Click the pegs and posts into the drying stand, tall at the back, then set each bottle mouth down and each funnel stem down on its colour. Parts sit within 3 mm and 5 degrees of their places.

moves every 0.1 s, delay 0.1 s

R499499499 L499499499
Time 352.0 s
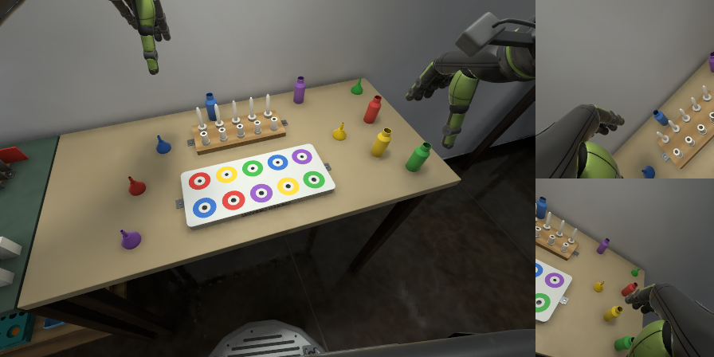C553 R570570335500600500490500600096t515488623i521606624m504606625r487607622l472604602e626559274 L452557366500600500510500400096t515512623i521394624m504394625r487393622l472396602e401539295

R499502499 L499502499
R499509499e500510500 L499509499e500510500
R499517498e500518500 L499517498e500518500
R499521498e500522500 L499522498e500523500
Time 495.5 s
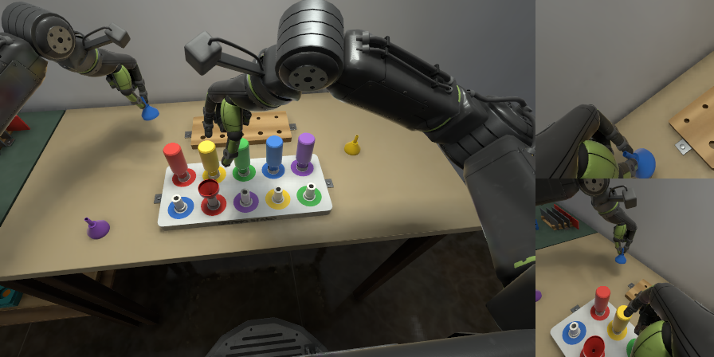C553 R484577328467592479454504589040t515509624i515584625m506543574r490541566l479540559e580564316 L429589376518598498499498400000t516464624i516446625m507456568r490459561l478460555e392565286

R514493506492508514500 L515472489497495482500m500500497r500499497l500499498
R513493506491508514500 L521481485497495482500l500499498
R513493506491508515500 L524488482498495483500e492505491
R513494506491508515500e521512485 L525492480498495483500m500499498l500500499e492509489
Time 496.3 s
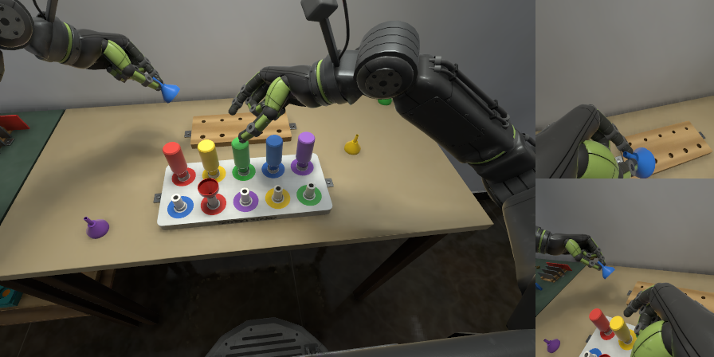C553 R493571333426562472474512596040t515509624i515584625m506543574r490540566l478539560e598576303 L447572364566575498510489401000t516464624i516446625m507455563r490457556l478458551e386568280

R512494505491508514500 L527493480497496483500
R512494505491508514500 L527493480498496482500
R512494505491507515500 L526492481498495482500
R512495505492507515500 L526493481497495483500
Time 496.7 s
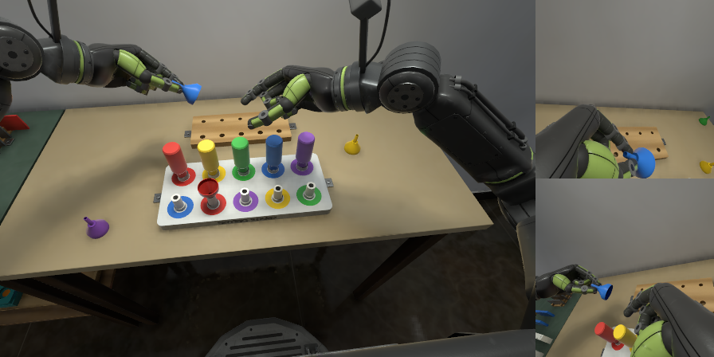C553 R498568336412541476483520596040t515509624i515584625m506543574r490540566l478539560e604582296 L460568356584555501513481403000t516464624i516446625m507455563r490457556l478458551e385574275

R512495505492508514500 L527493480498495483500
R512494504491508514500 L528493480498495482500
R511494504491508514500 L528493481498495482500
R509495504493506512500 L528494481498496483500
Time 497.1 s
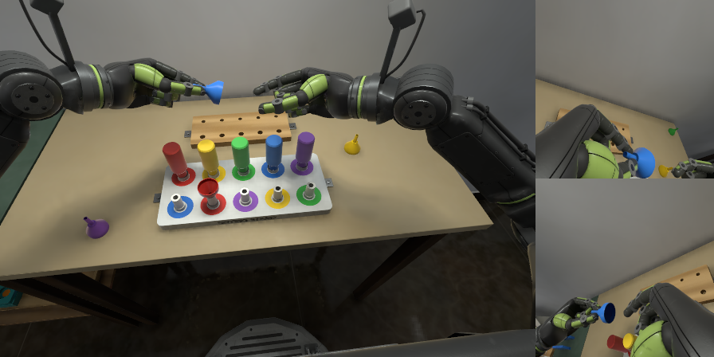C553 R502565339403517483489529595040t515509624i515584625m506543574r490540566l478539560e608586288 L472565348595531507515474405000t516464624i516446625m507455563r490457556l478458551e385581271

R507497503495505509500 L527494481497496483500t500492498r499500499
R504498501497503505500 L523494483498496485500
L518495487499497489500
L509497492499499494500
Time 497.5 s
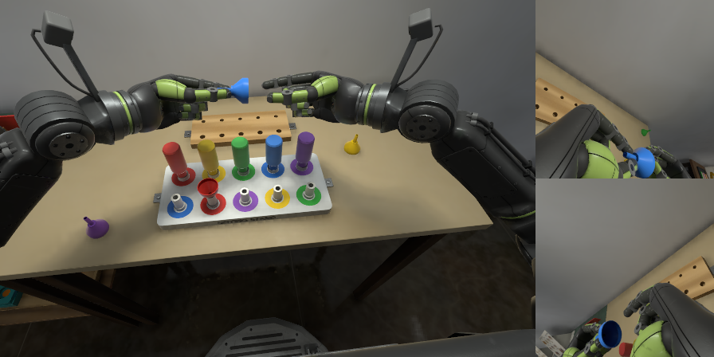C553 R505563340401503490492535593040t515509624i515584625m506543574r490540566l478539560e609590284 L484561340599507513514467407000t515464624i516446625m507455563r490457556l478458551e389590270

hold
L500499499
hold
hold
hold
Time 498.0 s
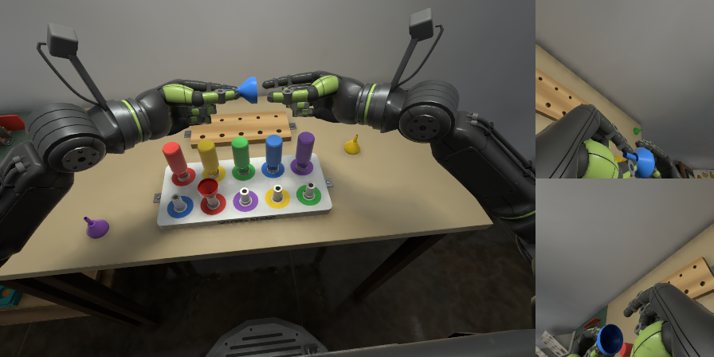C553 R505563340401503490492535593040t515509624i515584625m506543574r490540566l478539560e609590284 L486561339599502514513466407000t515464624i516446625m507455563r489457556l478458551e391593270

hold
R499499498 L499499499
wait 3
R495499499500501501500t500505500i500495500
R491499498500503502500
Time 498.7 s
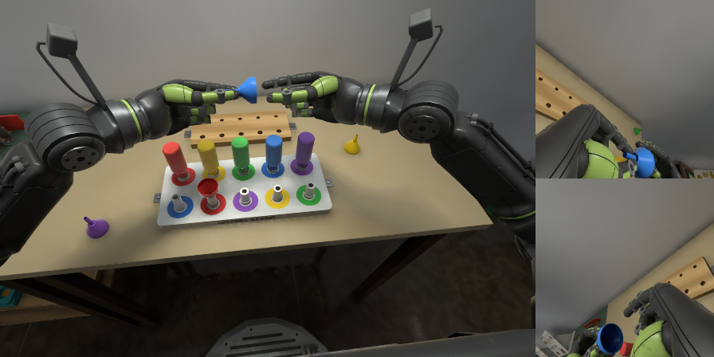C553 R505563340401503490492535593040t515509624i515584625m506543574r490540566l478539560e609590284 L486561339599502514513466407000t515464624i516446625m507455563r489457556l478458551e391593270

R488499497t500505500i500495500
R488499497t500504500i500495500e491503506
R490499498t500503500i500495500
R494499498t500503500i500495500
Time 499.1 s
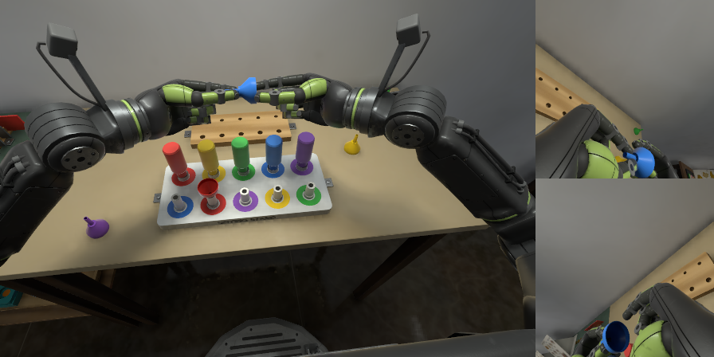C553 R500563340400501493494535594032t515514624i515578625m506543574r490540566l478539560e605593286 L486561339599502514513466407000t515464624i516446625m507455563r489457556l478458551e391593270

R497499498t500504500i500495500
R499499499t500504500i500495500
Rt500504500i500495500
Rt500504500i500494500
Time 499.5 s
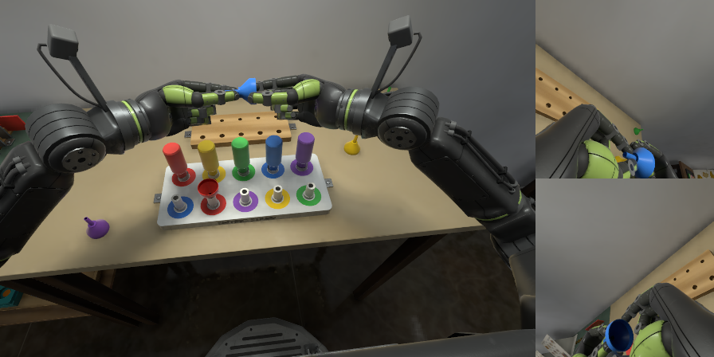C553 R498563340400501493494535594025t515518624i515573626m506543574r490540566l478539560e604593287 L486561339599502514513466407000t515464624i516446625m507455563r489457556l478458551e391593270

Rt500501500i500498500
Rt500505500i501494499m500500499r500500499l501500499
Rt500507499i501492498m500500497r500500497l501500497
L500499499500499500500
Rt501510498i501490498m500500497r500500497
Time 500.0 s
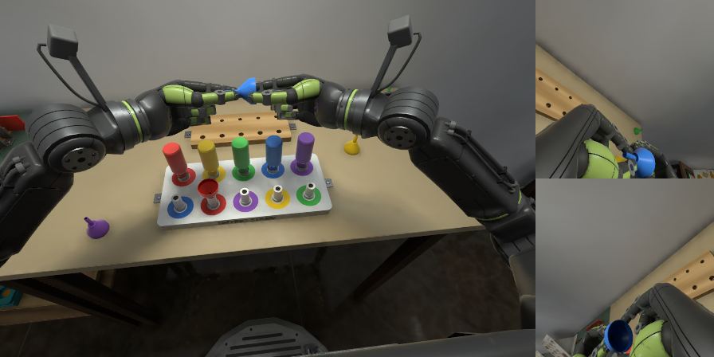C553 R498563340400501493494535594023t515520625i515570626m506544573r490540565l479539559e604593287 L486561339599502514513466407000t515464624i516446625m507455563r489457556l478458551e391593270

Ri501491498m500500497r500500497l501501497
Rm500500497 Lt502494498i501505498
R500500499m500500497r500500497 L500500499t500498499i500502499
Rm500500497r500501497l500500498 L498501499t500501500i500499500
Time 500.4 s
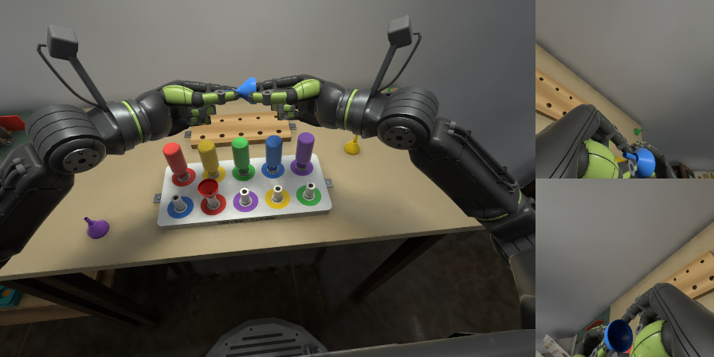C553 R498563340400501493494535594022t515520624i515570625m507544569r490540562l479540555e604593287 L486561339599502514514466407000t515464624i516446625m507455563r489457556l478458551e391593270

R502501498502498497500 L486501497501501500500t500503500i500497500
R503502497504496494500m500500497r500501498l500501498 L473501495501502502500t500505500i499495500
R496503495506495490500 L468502493504505506500t500509500i499489500m500502503r500500503l501502502
R487504493508493487500 L469503491508509509500t500507500m500503505r500501504l501503503
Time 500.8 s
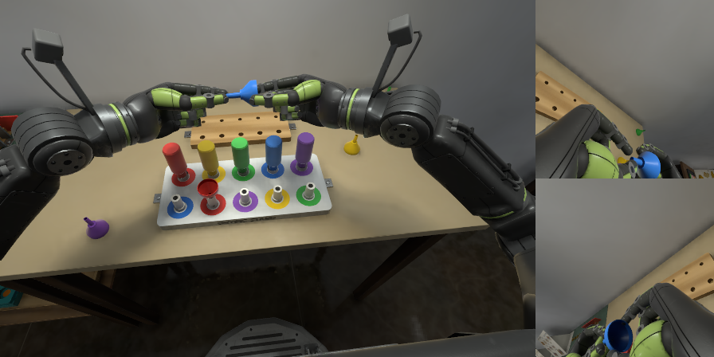C553 R499564339401506490493532594022t515520624i515570625m507544566r490540559l479540553e605591287 L480562338599503513513466407003t515467624i516443625m507455563r489457556l478458551e386591265

R482504493509492486500m500501498r500501499l500501499 L473504491509511511500m500500506r501502507l501502505
R482504493509492486500 L477504492509511511500m500500504r500501504
R482504492509492486500 L479504491510511512500r500499504
R483503492509492487500r500501499 L481504490510511512500m500500502r500500502l500500502
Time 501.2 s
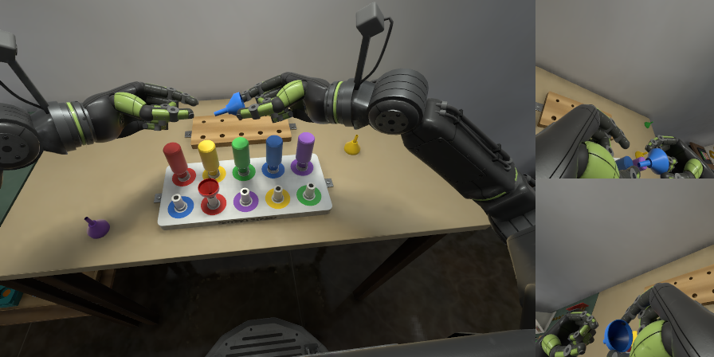C553 R493567337406528481487523596022t515520624i515570625m507544563r490541558l478542552e602587295 L468565334598518500503480402013t515473624i515434625m507456568r490459562l479461556e377581256

R483503491509492486500 L481503489509512512500m500500502r500500502
R482504491509492486500 L480504490509512512500l500500502
R482504492509492486500 L480505491510512512500m499500502r500500502
R483505492509492486500 L481505491510511512500m499500502r500501501l501500502
